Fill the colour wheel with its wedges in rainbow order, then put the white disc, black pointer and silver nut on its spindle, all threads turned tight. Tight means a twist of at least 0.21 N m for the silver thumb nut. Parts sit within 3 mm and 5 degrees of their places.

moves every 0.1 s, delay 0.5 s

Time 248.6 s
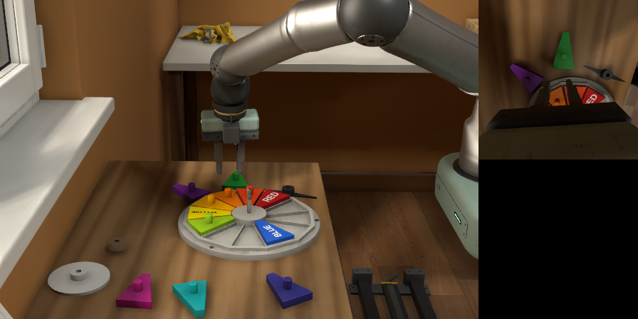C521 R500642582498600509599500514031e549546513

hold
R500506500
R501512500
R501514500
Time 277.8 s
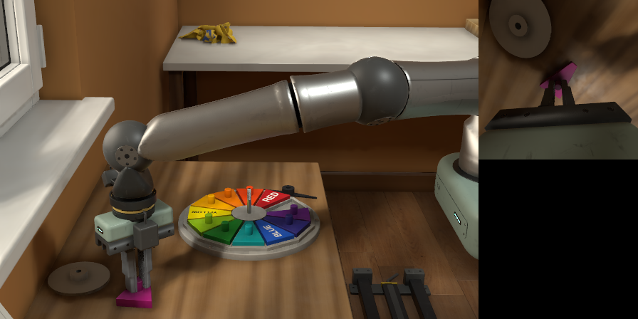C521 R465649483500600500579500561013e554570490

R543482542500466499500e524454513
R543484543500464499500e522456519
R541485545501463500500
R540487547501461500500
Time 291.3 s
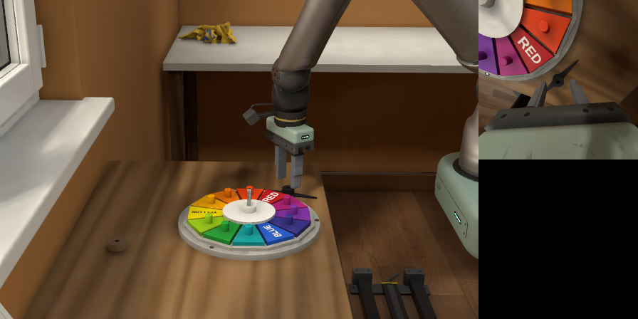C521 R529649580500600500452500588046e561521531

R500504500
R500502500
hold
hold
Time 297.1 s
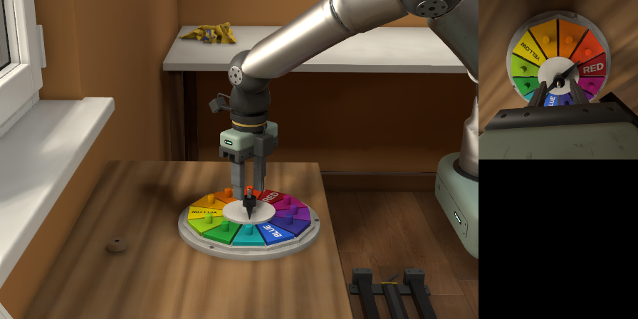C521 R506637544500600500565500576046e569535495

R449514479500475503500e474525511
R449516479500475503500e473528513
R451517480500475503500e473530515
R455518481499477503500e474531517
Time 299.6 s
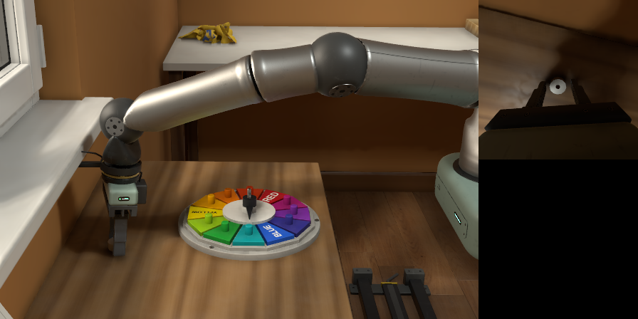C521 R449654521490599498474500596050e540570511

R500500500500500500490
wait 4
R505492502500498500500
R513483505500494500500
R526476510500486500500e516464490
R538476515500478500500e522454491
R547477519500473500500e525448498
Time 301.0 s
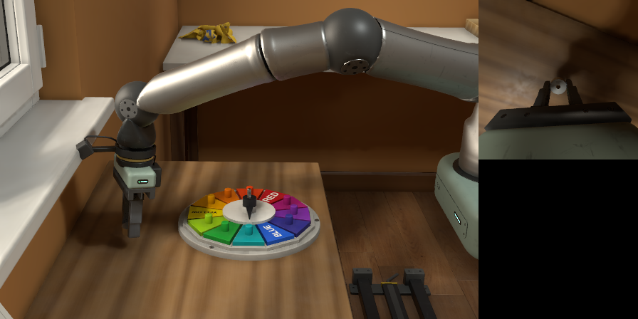C521 R457647524490599496459500591031e545560509

R551489522500470499500e524464520
R546492519500473499500
R538494515500477499500
R526498511500484500500
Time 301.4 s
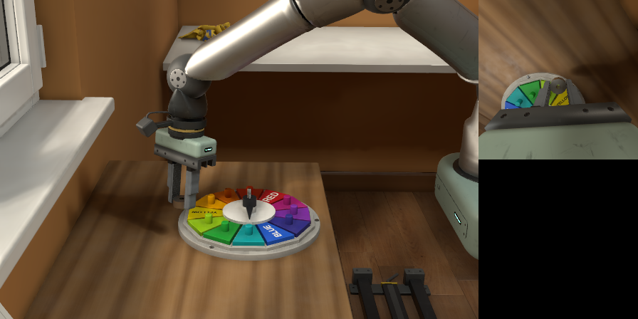C521 R483637534493599491419499558031e559532512

R516501508500490500500
R508501503
hold
R500500500501500500500
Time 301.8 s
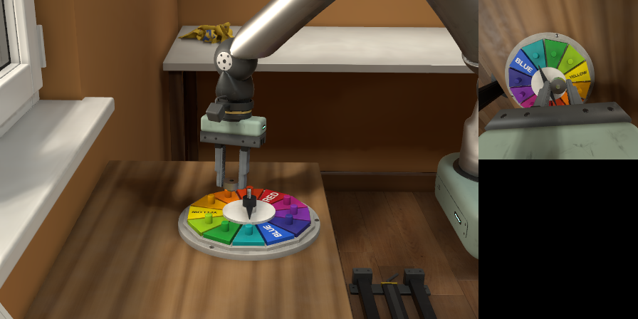C521 R502634542497599490403500524031e567521519

hold
hold
R500501501
R500503501
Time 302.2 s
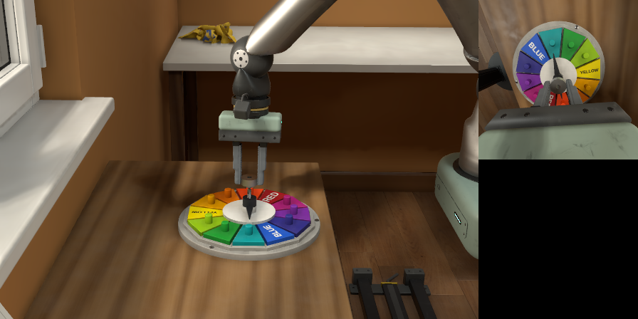C521 R508634544499599489401500512031e571516523

R500504500
R499505500
R500507500
R500508500
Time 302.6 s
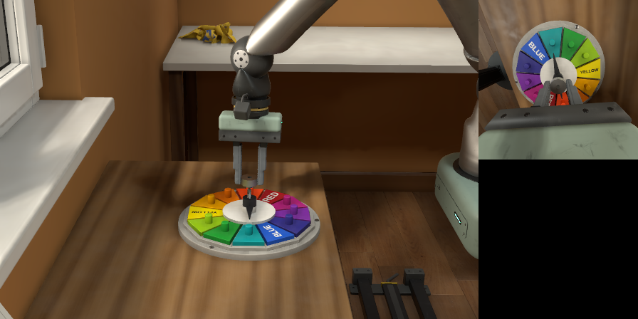C521 R508634544498599490401500512031e571516523

R500506500
R500505500
hold
hold
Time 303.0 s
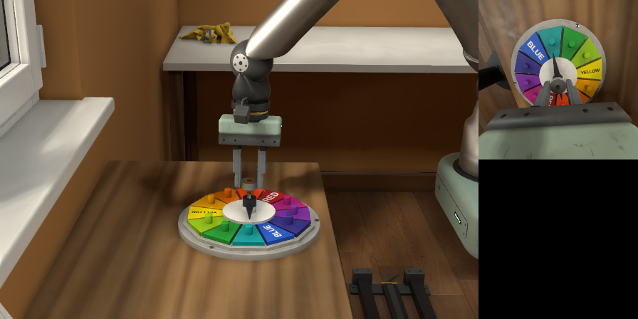C521 R508636544499599490401500511031e570517523

R500501500500500500515
hold
hold
hold
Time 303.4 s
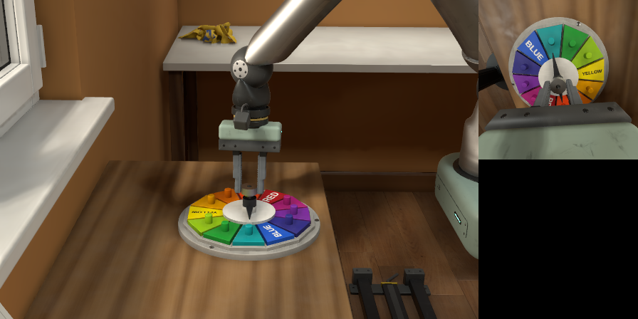C521 R508639544499599490401500512030e568518523

R500500500500498500500e499502497
R500500500500491500500
R500500500501482500500
R499500500502472500500
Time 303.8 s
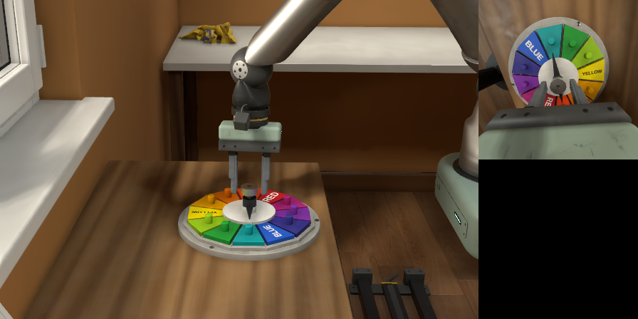C521 R508639544499599490401500512045e568518523

R499500499502464501500
R500500500502460501500e500498505
R501500501503459501500
R500500499503459502500
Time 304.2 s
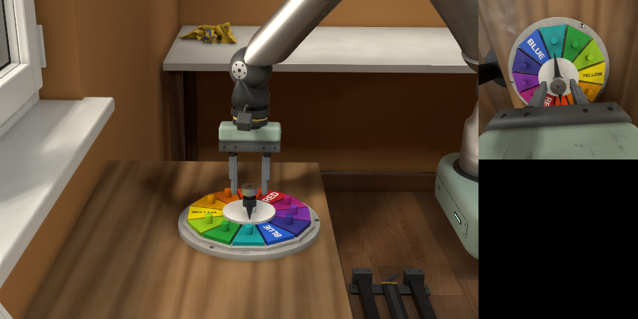C521 R508639544500600490400500502045e568518522

R500500500502460502500e502492523
R500500500501460502500e501491534
R499500501501462502500e501492535
R500500500500469502500e501494530
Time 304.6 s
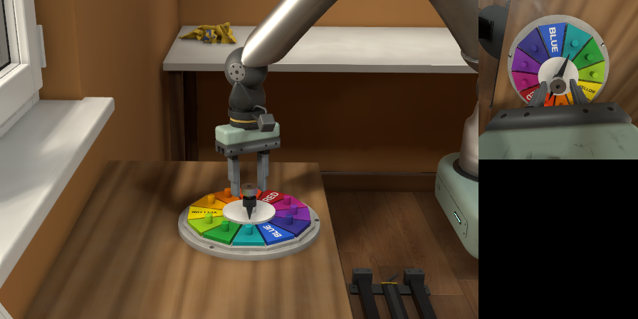C521 R508639544503600495419500441045e568518526

R500500500500478502460e501496527
R500500500500488501460
R500499500500496500460
R500500500500500500490
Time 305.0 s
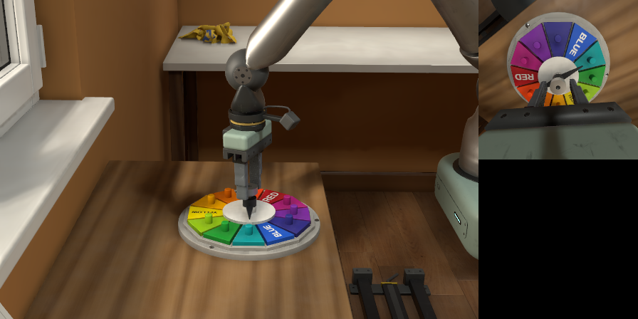C521 R508639544502600500468500405045e568514538

R500500500500501500490
R500500500500501500490
hold
hold
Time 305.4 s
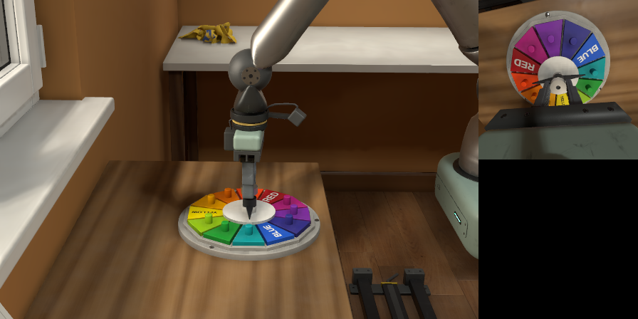C521 R508639544500600500490500401030e568513545

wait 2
R500500500500525500500e500500502
R500500500500550500500
R500500500500557500500
R500500500500558500500
R500500499500558500500
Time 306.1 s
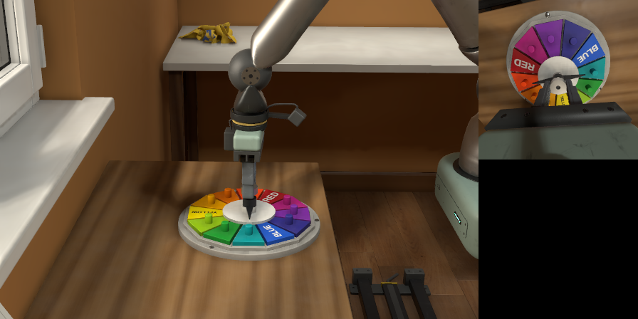C521 R508639544500600500489500401030e568513545

R500500499500558500500e501503478
R500500499500558500500
R500500499500558500500
R499500500500558500500
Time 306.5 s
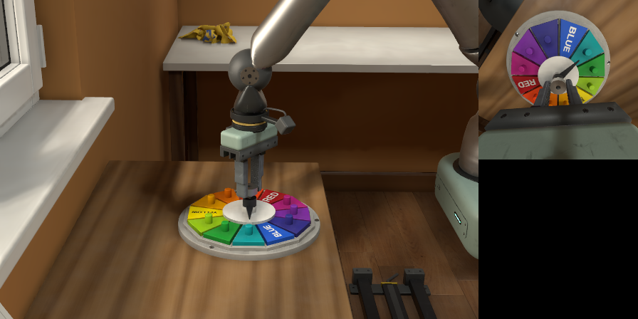C521 R508639544500600500419500441030e569513541

R500500500500558500490e500506478
R500500500500558500490
R500500500500558500490
R500500500500558500500e500509477
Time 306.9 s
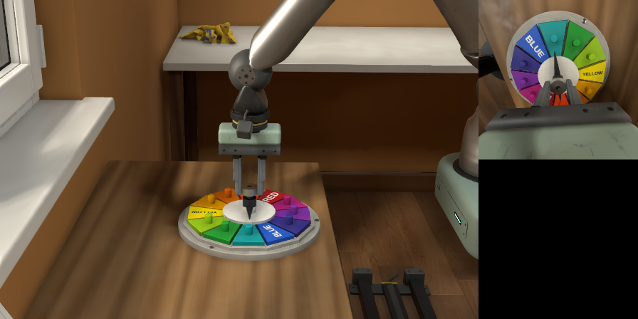C521 R508639544500600500403500526029e569515532

R500500500500558500500
R500500500500557500500
R500500500500558500500
R500500500500558500500e500514476
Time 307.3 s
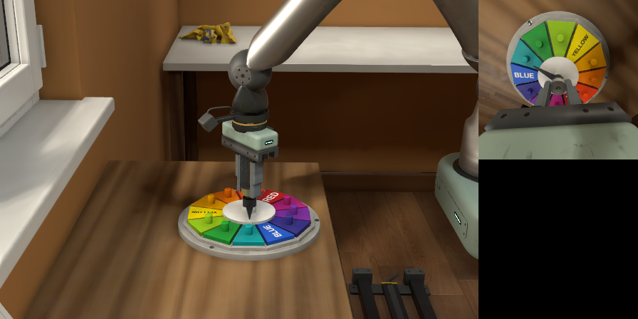C521 R508639544500600500460500592029e569517523

R500500500500558500500
R500500499500558500500
R500500499500558500500e499516478
R500500499500558500500
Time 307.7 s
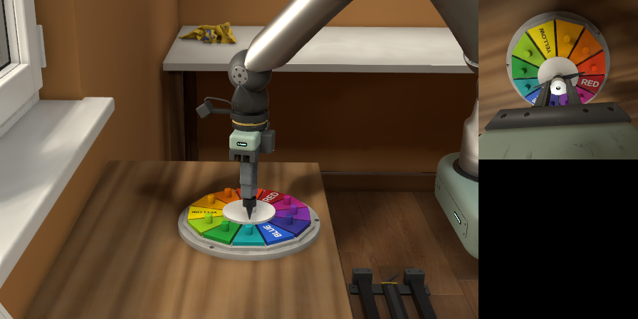C521 R508639544500600500547500588029e569522513

R500500499500558500500
R500500499500558500500e499520480
R499500499500558500500
R499500499500558500500
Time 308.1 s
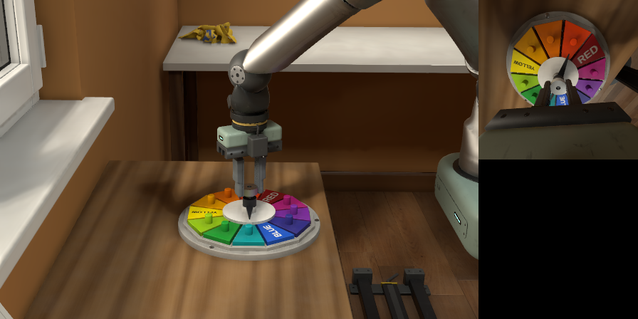C521 R508639545500600500596500529029e569527505

R499500499500558500500e499520484
R499500499500558500500
R499500500500554500500
R499500500500533500500e499512492
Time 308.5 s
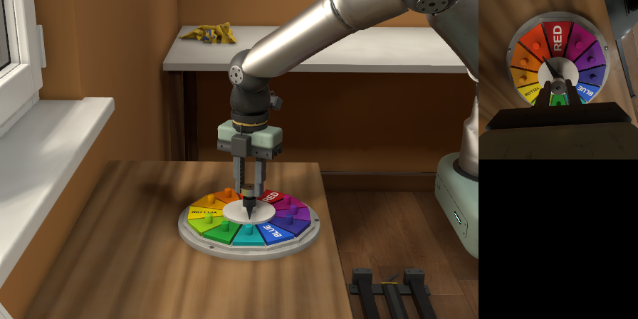C521 R508639544500600500576500435029e569537494

R499500500500511500512
R499500500500502500500
hold
hold
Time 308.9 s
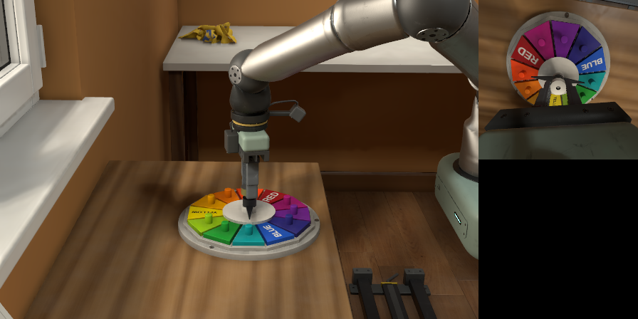C521 R508639544500600500508500400029e569543489

R500500500500495500500
R500500500500475500500
R500500500500453500500
R500500501500444500500e501483512
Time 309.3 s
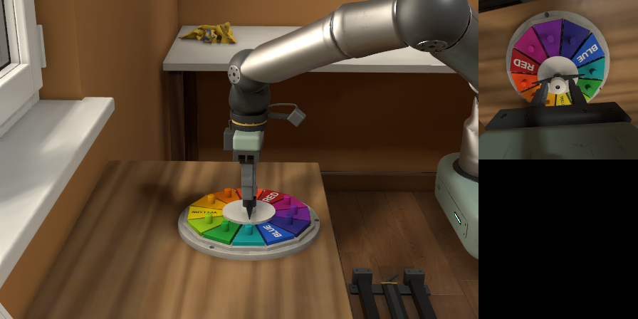C521 R508639544500600500488500401041e568546487

R500500501500442500500
R501500500500442500500
R501500500500442500500e501482517
R500500500500442500500
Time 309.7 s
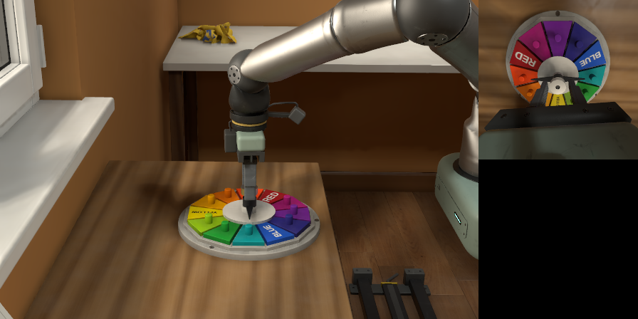C521 R508639544500600500516500401041e568544488

R500500500500442500500
R500499500500442500500e500484519
R500500500500442500500
R500500499500442499500
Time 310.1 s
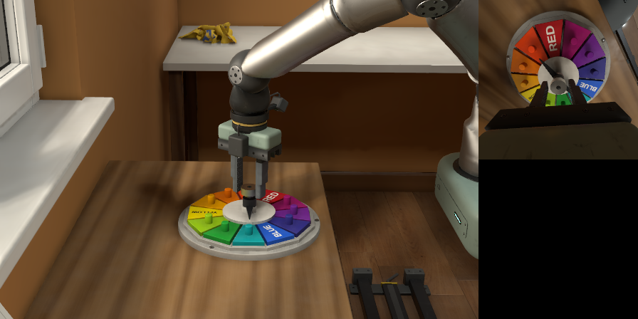C521 R508639544500600500587500450041e569536495

R500500500500442499500e500487521
R499500500500442500500
R500500500500442500500e500489521
R500499500500442500500
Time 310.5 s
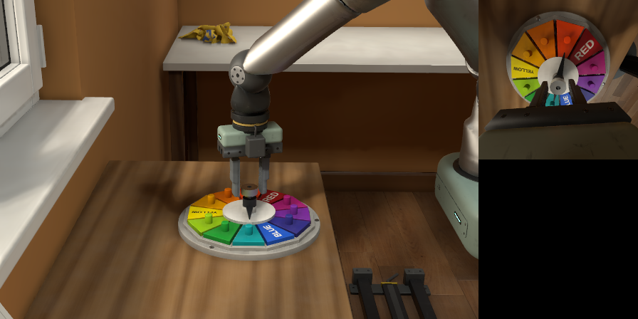C521 R508639544500600500593500537041e569528503

R500500500500443500500
R500500501500442500500e499492521
R500500500500442500500
R500500499500442500500
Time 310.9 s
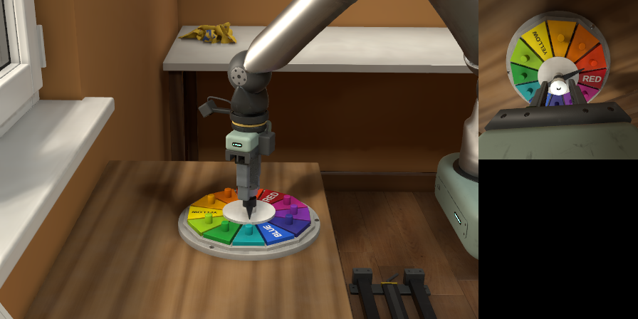C521 R508639544500600500529500596041e569522513

R501500500500442499500
R500500500500442500500e499496518
R500500500500443500500
R501500500500443500500
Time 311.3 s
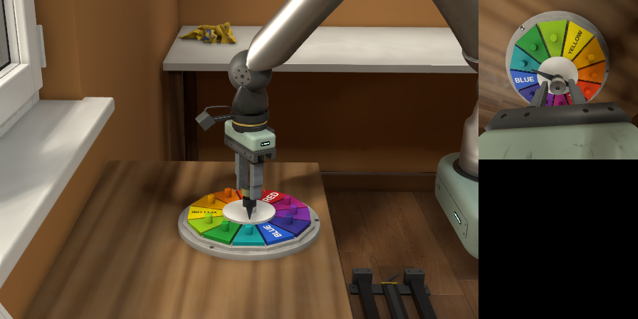C521 R508639544500600500434499575041e569517525

R500500500500442500500
R500499500500442500500e499498518
R500500500500442500500
R500500500500442500500
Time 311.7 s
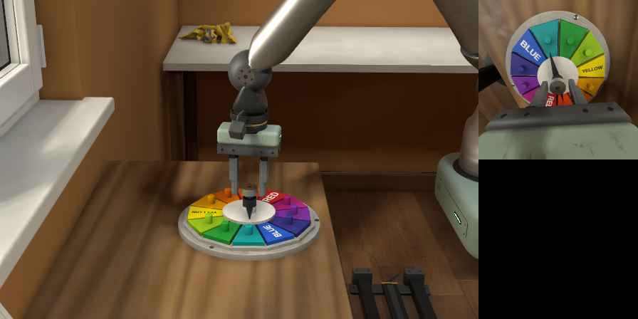C521 R508639544500600500400500496041e569514534

R500500500499447499500e498501531
R500500500499468500500
R499500501500489500460
hold
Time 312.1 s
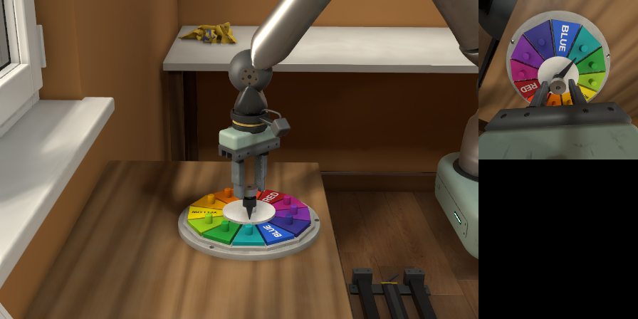C521 R508639544500600500432500426041e569513541

R500500500500501500500
hold
hold
hold
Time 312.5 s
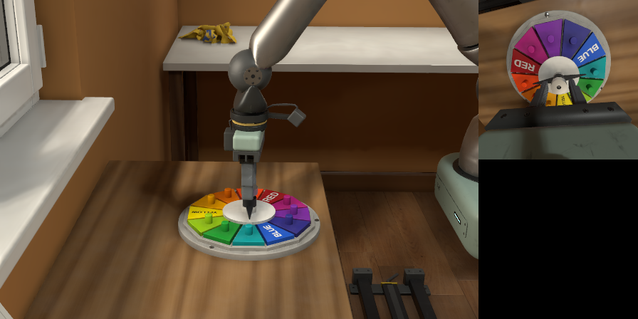C521 R508639544500600500489500401030e568514551

R500501500500525500500
R500501500500550500500
R500501500500558500500
R500501500500558500500
R500501499500558500500
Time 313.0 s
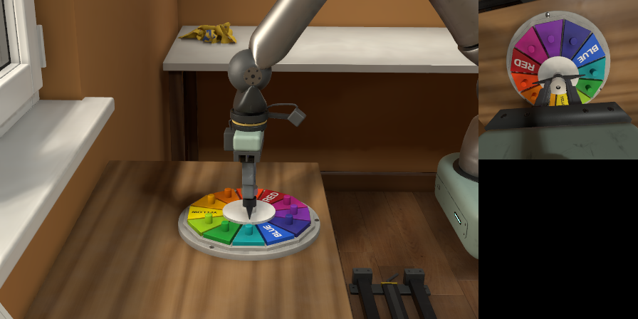C521 R508639544500600500489500401029e568513551

R500501499500558500500
R500501499500558500500
R500501499500558500500e500503478
R500501499500558500500
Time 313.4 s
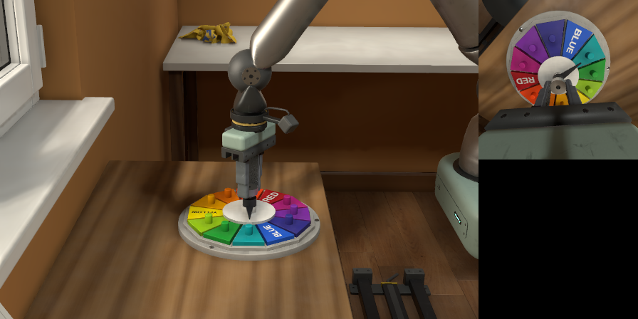C521 R508639544500600500427500432029e568513544

R499501499500558500500
R499501499500558500500
R499501500500558500500e500507477
R499501500500558500500
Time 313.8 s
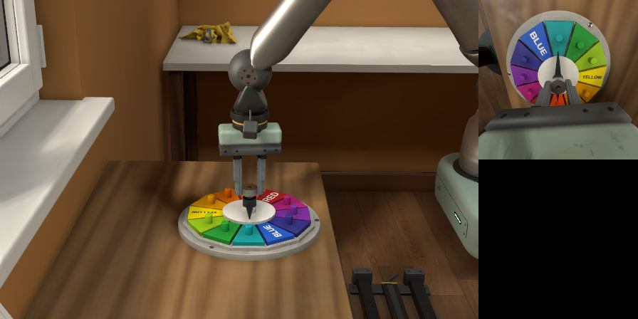C521 R508639544500600500400500504029e569514539

R499501500500558500500
R499501500500558500500
R499501500500558500500
R499501500500558500500e499512475
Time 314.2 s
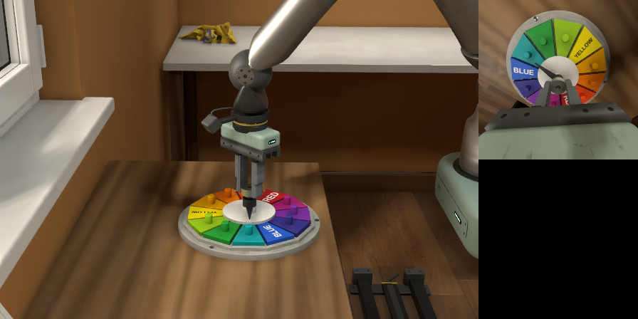C521 R508639544500600500450500587029e569516527

R499501500500558500500
R499501500500558500500
R499501500500558500500
R499501500500558500500e499517476
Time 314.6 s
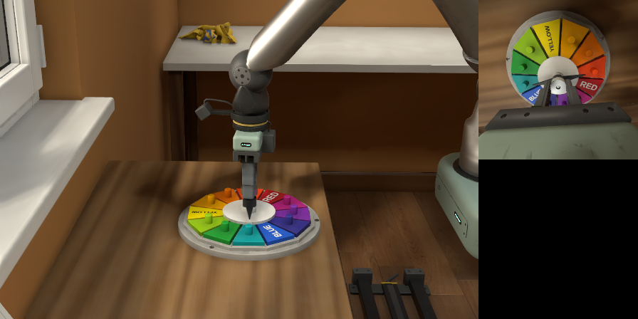C521 R508639544500600500526500597029e569518520

R500501500500558500500
R500501500500559500500
R500501500500559500500e499519480
R500501500500558500500
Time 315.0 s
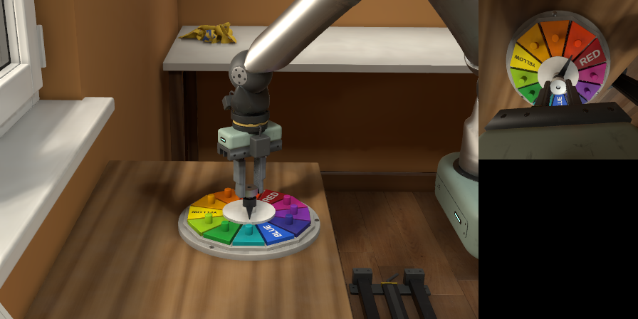C521 R508639544500600500596500530029e569525508

R500501500500558500500e499520482
R500501500500558500500
R500501500500554500500e499519484
R500501500500533500500
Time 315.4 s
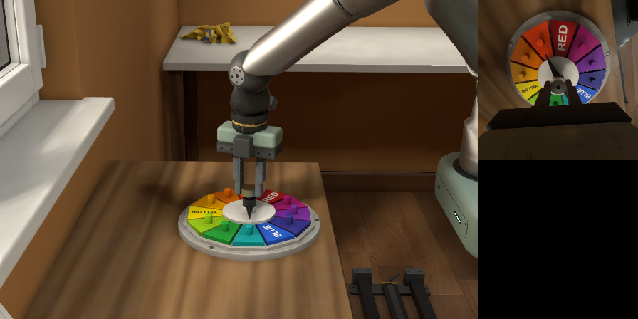C521 R508639544500600500582500443029e569533498

R500501500500511500512
hold
hold
hold
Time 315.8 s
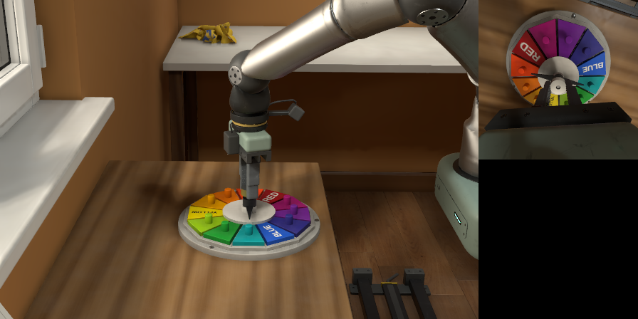C521 R508639544500600500518500402029e569539492

R500500500500496500500
R500500500500475500500
R500500500500453500500
R500499500500444500500e501483515
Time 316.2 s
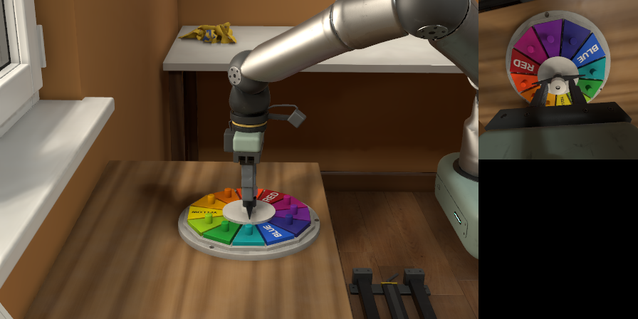C521 R508640544500600500489500401041e568542489

R500499500500442500500
R500500500500441500500
R500500500500442500500e500483519
R500500500500442500500
